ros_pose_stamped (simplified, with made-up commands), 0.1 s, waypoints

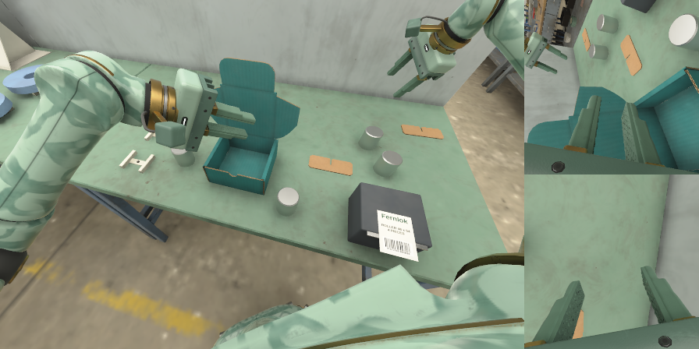R 557 -557 133, 39 4 -92, 90 -24 37, 62. L 463 -89 186, 0 -87 -49, -1 49 -87, 24. Base. Head -20 54. Camera 189 -25 421, 55 -20 -81, -34 -94 0
right_pose: {position: {x: 0.5566, y: -0.5566, z: 0.1332}, orientation: {x: 0.769, y: 0.607, z: 0.167, w: 0.109}}
right_gripper: {position: 0.0618}
left_pose: {position: {x: 0.4629, y: -0.0887, z: 0.1859}, orientation: {x: 0.006, y: -0.864, z: 0.503, w: 0.002}}
left_gripper: {position: 0.0240}
base: {forward: 0.0000, left: 0.0000, turn_left: 0.000}
head: {pan: -0.348, tilt: 0.944}

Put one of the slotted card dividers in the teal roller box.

right_pose: {position: {x: 0.4793, y: -0.6311, z: 0.0806}, orientation: {x: 0.861, y: 0.507, z: 0.035, w: 0.016}}
base: {forward: 0.0001, left: 0.0000, turn_left: 0.000}
head: {pan: -0.334, tilt: 0.944}
